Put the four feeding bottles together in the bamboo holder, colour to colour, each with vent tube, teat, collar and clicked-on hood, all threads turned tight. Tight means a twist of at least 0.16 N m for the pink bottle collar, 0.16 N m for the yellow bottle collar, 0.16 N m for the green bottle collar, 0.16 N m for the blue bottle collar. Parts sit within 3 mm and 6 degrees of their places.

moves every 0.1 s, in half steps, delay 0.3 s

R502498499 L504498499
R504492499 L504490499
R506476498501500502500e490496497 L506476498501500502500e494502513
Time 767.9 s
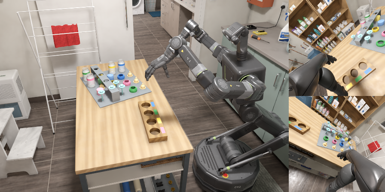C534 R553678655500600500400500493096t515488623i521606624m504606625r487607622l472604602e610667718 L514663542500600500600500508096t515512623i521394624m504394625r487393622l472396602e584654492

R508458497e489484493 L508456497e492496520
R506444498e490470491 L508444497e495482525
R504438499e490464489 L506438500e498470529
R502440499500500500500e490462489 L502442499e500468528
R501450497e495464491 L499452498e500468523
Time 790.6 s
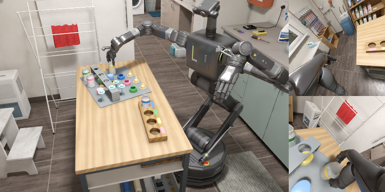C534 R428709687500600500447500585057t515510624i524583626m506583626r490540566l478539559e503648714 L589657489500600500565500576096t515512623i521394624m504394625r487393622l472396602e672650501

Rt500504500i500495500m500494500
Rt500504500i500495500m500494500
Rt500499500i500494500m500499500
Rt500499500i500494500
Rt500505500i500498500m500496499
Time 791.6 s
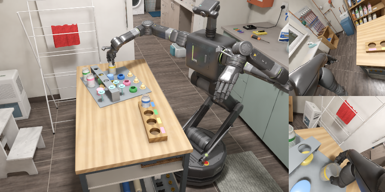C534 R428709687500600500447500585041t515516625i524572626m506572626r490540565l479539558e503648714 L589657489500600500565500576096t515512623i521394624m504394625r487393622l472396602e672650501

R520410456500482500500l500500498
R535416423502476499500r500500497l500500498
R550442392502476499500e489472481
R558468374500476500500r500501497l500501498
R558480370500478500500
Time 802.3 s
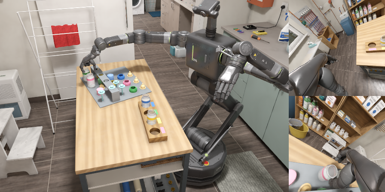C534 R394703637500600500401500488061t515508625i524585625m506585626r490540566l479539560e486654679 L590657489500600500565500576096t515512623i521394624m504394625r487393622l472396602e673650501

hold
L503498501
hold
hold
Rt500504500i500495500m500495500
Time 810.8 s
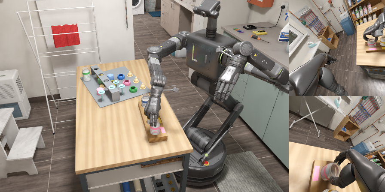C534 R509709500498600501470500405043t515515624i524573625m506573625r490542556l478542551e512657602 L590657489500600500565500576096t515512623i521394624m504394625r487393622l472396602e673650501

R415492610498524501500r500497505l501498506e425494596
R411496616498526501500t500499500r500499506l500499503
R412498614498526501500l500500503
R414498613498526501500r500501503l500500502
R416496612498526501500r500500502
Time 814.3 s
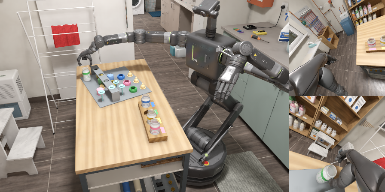C534 R382701661488599500401488506061t515508624i524585625m507585625r490540566l479539560e487654683 L590657489500600500565500576096t515512623i521394624m504394625r487393622l472396602e673650501

hold
R502498499
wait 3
R498516501
R495534504
R494542502
R496534500499500498500
R499520498
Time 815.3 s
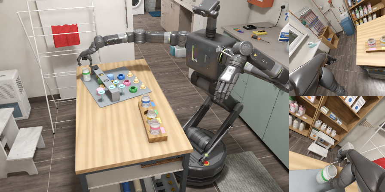C534 R382702661487599501401487506061t515508624i524585625m507585625r490540566l479539560e487655683 L590657489500600500565500576096t515512623i521394624m504394625r487393622l472396602e673650501

R500506500500500500500
hold
hold
hold
Rt500505500i500494500m500495500
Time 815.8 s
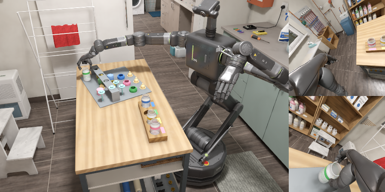C534 R381709661489599500401489506061t515508624i524585625m507585625r490540566l479539560e487658679 L590657489500600500565500576096t515512623i521394624m504394625r487393622l472396602e673650501

hold
Rm500495500
Rt500504500i500495500m500495500
Rt500504500i500495500m500495500
Rt500504500i500495500m500495500
Rt500504500i500495500m500495500
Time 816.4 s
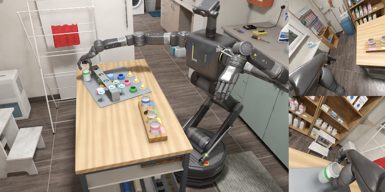C534 R381709661488599501401488506052t515513625i524580625m507581625r490540566l479539560e487658679 L590657489500600500565500576096t515512623i521394624m504394625r487393622l472396602e673650501

Rt500504500i500495500m500495500
Rt500499500i500495500m499500500
Rt500505499i499499500m500498499
Rt501515498i499496499m500494498r500500498l500501498
Rt502523495i499493498m500490497r500500497l501500497
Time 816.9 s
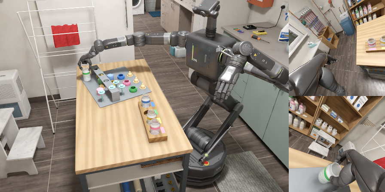C534 R381709661488599501401488506042t515516625i524573625m507574626r490540566l479539560e487658679 L590657489500600500565500576096t515512623i521394624m504394625r487393622l472396602e673650501

R502482499500498500500t502522495i499490498m499489497l501501497
R502456499500496500500t501522495i499489498m499488497r500500497l501501497
R505420496500490500500m500487496r500500497
R514390491500484500500l500500498
R533390473500480500500r500500497l500500498
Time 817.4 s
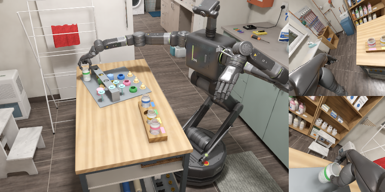C534 R381708661488599501401488506039t516519624i524573625m506574625r490540563l479539557e487658679 L590657489500600500565500576096t515512623i521394624m504394625r487393622l472396602e673650501

R559418446500478500500
R578450424500476500500r500501497l500501498
R593472410500478500500
R597482406499478498500
R601488403499478498500r499501499l500501498
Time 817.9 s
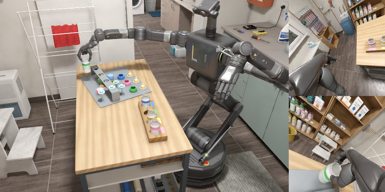C534 R386687656488599499401488492039t515518624i524572625m506574625r491540559l479540554e489649688 L590657489500600500565500576096t515512623i521394624m504394625r487393622l472396602e673650501

R600488401499478498500
R602490400499480498500e501490504
R602490400499480498500r500501499
R600490401499478498500
R599488399499478498500
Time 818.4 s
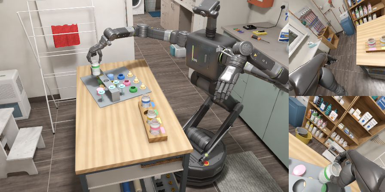C534 R410682633488599497404488474039t515518624i524572625m506574625r490541557l478542551e493648698 L590657490500600500565500576096t515512623i521394624m504394625r487393622l472396602e673650501

R600488401499478498500
R600490401499478498500
R600488401499478498500
R598488402500478500500e484480446
R597488404500480500500
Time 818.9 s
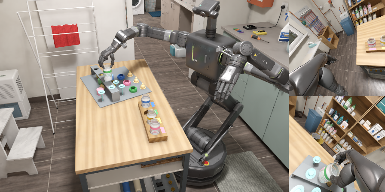C534 R435679608489599495410488457039t515518624i524572625m506574625r490542556l478542551e491646694 L590657489500600500565500576096t515512623i521394624m504394625r487393622l472396602e673650501

R599488404499480498500
R599490404499480498500
R599488404499478498500
R599488404498478501500
R597488406498478501500
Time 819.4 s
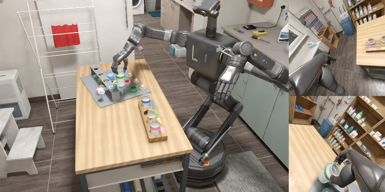C534 R459677584490599493420488442039t515518624i524572625m506574625r490542556l478542551e487642680 L590657489500600500565500576096t515512623i521394624m504394625r487393622l472396602e673650501

R599488406498478501500e504478407
R597496406499478498500
R593518410499476498500
R578546422499474498500
R553584448500474500500
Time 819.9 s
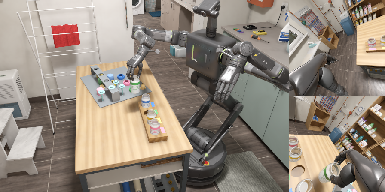C534 R484674559491599491432488428039t515518624i524572625m506574625r490542556l478542551e486638659 L590657489500600500565500576096t515512623i521394624m504394625r487393622l472396602e673650501

R529602474498478501500
R511588494498484501500
R501558502497490499500
R499530503
R500514504500498500500
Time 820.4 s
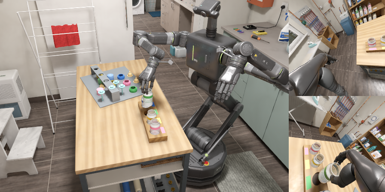C534 R501689542494599490448489415039t515518624i524572625m506574625r490542556l478542551e488645643 L590657489500600500565500576096t515512623i521394624m504394625r487393622l472396602e673650501

R501502502
hold
hold
hold
hold
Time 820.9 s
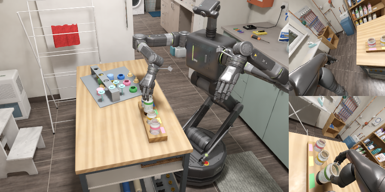C534 R501697542495599489452488413039t515518624i524572625m506574625r490542556l478542551e487650643 L590657489500600500565500576096t515512623i521394624m504394625r487393622l472396602e673650501

hold
hold
R500498504
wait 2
R499498503
hold
Rt502522495i498489497m499488497r500501500
R501504502
R501516502501500497500
R501528502
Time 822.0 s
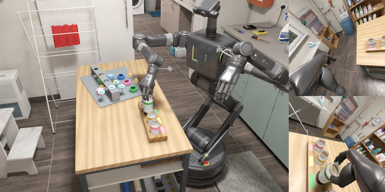C534 R501697542495599489452488413039t515518624i524572625m506574625r490542556l478542551e487650644 L590657489500600500565500576096t515512623i521394624m504394625r487393622l472396602e673650501

R501530502501500497500
R501528504
R501526504
R501526504
R499524503
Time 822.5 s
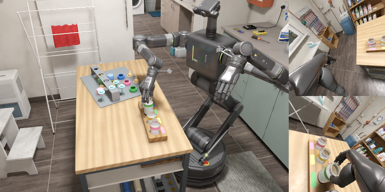C534 R501702542496599490452490413039t516518624i524572625m505573625r490543556l478542551e487652643 L590657489500600500565500576096t515512623i521394624m504394625r487393622l472396602e673650501

R499520503
R501510502
R501502502
hold
hold
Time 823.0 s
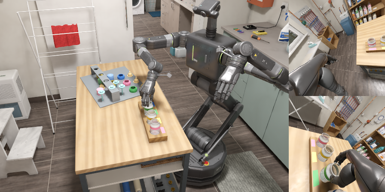C534 R501709542496599490452490413039t516518624i524572625m505573625r490543556l478542551e487656643 L590657489500600500565500576096t515512623i521394624m504394625r487393622l472396602e673650501

R499498503t500513498i499493499m500493498
R499496503t500502500i500499500m500499500
Rt500499500i500501500m500501500
R499492503t500499500i500502500m500502500
R501472502t500499500i500502500m500502500
R501450502t500498500i500503500m500502500
R501442502t500494500i500507500m500507500r500499502l500499502
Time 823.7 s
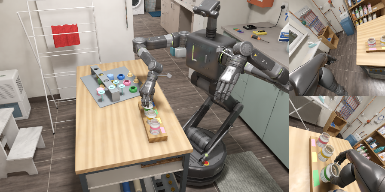C534 R501709542496599490452490413042t515516625i524573625m505574626r490543556l478542551e487656643 L590657489500600500565500576096t515512623i521394624m504394625r487393622l472396602e673650501

R501452502t500492500i500510500m500510500r500497504l500499503
R501470502m501508500r500498506l501498506
Ri500505500r500499504l500499504
Rt500499500
Rr500500502l500500502
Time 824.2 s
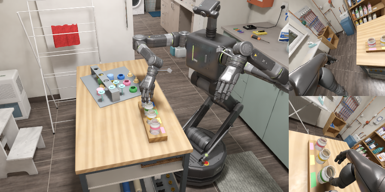C534 R502699542496599490452489413055t515511625i524581625m505582626r490542558l478541552e487651644 L590657489500600500565500576096t515512623i521394624m504394625r487393622l472396602e673650501

hold
Ri500501500m500499499
Rt500495501i498506501m499488496r500500501
Rt500488500i495513500m498470481r500500501
Rt500483499i494517499m499464464r500500502l500500501
Rt500485498i494514498m501472460
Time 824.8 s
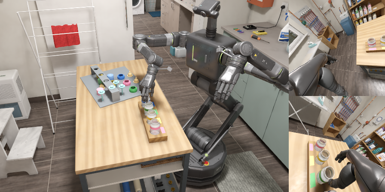C534 R502698542496599490452490413063t515508625i524586625m506585625r490541564l478540558e487650643 L590657489500600500565500576096t515512623i521394624m504394625r487393622l472396602e673650501

Ri496507498m501487472
Rl501500501
Rm501498493
Rm500500495l501499501
hold
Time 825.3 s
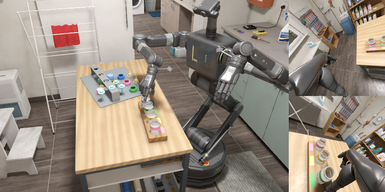C534 R502698542496599490452490413070t515488623i516604624m506544580r490541566l478540559e487650643 L590657489500600500565500576096t515512623i521394624m504394625r487393622l472396602e673650501

hold
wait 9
R486498520500512500500t500509502i500495501
R472498540501528497500t500515502i500489501 L497498503
R454502566501544497500t500515499i500489500
R443506581503556497500t500511496
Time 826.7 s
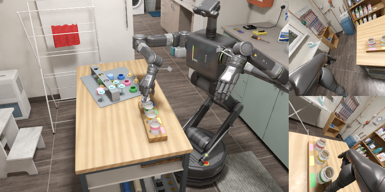C534 R502698542496599490452490413070t515488623i516603625m506543574r490541566l479539560e487650643 L590657489500600500565500576096t515512623i521394624m504394625r487393622l472396602e673650501

R434508593504564499500t499509490i499493491
R434508593503566497500t500511484i500489483
R432508593503566497500t501509486i501489483
R433510595505566496500t501511491i501490490
R431510596505566496500t500505498i499501500
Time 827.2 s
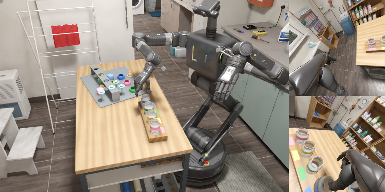C534 R490699558495600494423492437043t515507621i515588624m506543574r490541566l479539560e485650652 L590657489500600500565500576096t515512623i521394624m504394625r487393622l472396602e673650501

R433510595503566497500t500505499i500496499m501500499r500500499l500500499
R431510596500566496500t500500499i500497499m501500500r500500501l500501500
R433510595500566496500t501503499i501498498l500501500
R431510596500566496500i501496500r500500501l500500501
R436508588502560495500
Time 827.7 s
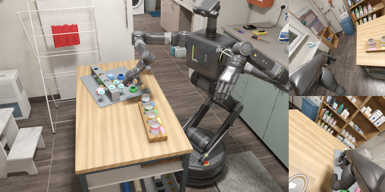C534 R473702581496600498401496488025t516520607i516577609m506543574r490541566l479539560e485651663 L590657489500600500565500576096t515512623i521394624m504394625r487393622l472396602e673650501

R449506570500548496500
R468504546501532497500t500501500i500497499r500500499l500500499
R483502528502520499500t500506498i501493497m500500497r500500497l500500497
R490500514t500499500i500499500m499500500r500500499l500500499
R496500506500504500500t500499500i500502501r500500501l500500501
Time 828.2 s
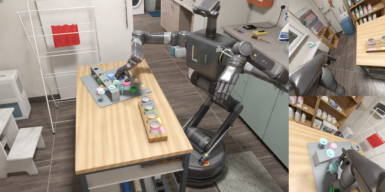C534 R459704601499600499407500536019t517523606i517571608m507543574r490540566l479539560e485653672 L590657489500600500565500576096t515512623i521394624m504394625r487393622l472396602e673650501

Ri499504502m500500502
hold
hold
Rt500500501
R501498502
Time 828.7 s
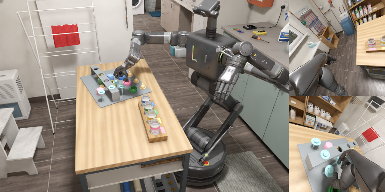C534 R455705606500600500412500548017t517524606i517569607m506543574r490540566l479539560e485653673 L590657489500600500565500576096t515512623i521394624m504394625r487393622l472396602e673650501

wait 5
L500496504
hold
hold
hold
R499518503
R500536504
R500546504
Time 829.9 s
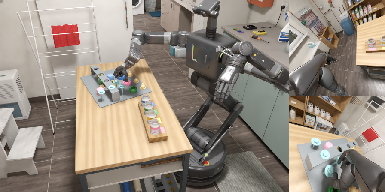C534 R455705606500600500412500548018t517524607i517570608m506543575r490540566l478539560e485653673 L590657490500600500565500576096t515512623i521394624m504394625r487393622l472396602e673650501

R499540503501500502500
R501534502
R501530502
R501518502
hold
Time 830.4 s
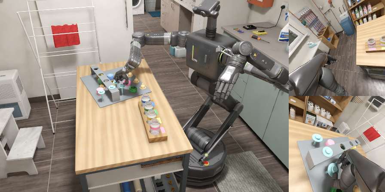C534 R455713607500600500412500548018t517524607i517570608m506543575r490540566l478539560e485657673 L590657490500600500565500576096t515512623i521394624m504394625r487393622l472396602e673650501

hold
Rt500503500i500497500
Rt501505500i501495500
Ri501495500
Ri501495500
Ri500495500
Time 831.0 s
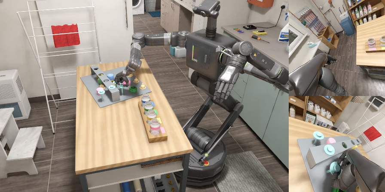C534 R455717607499600500412499548016t517525607i517568608m506543575r490540566l478539560e485658673 L590657490500600500565500576096t515512623i521394624m504394625r487393622l472396602e673650501

Rt499498499i500499499
Rt499501498i500497498m500500498r500500498l500500498
Rt500505497i501496497m500500497r500500497l501500497
R500496500m500500497
R500472500500494500500t501506498i501494498m500500497r500500497l501501497
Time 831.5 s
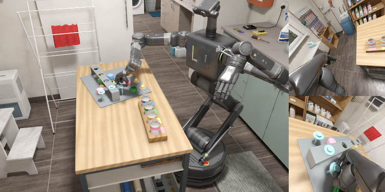C534 R455717607499600500412499548012t517527607i518564608m506543574r490540566l478539560e485658673 L590657490500600500565500576096t515512623i521394624m504394625r487393622l472396602e673650501

R501442497500488500500m500500497r500500497
R511416479500474500500m500500497l500500498e500456504 L501498502
R526410454500460500500t500505498m500500497r500500497l500500498
R541426421500454500500m500500497l500500498
R553452397500456500500
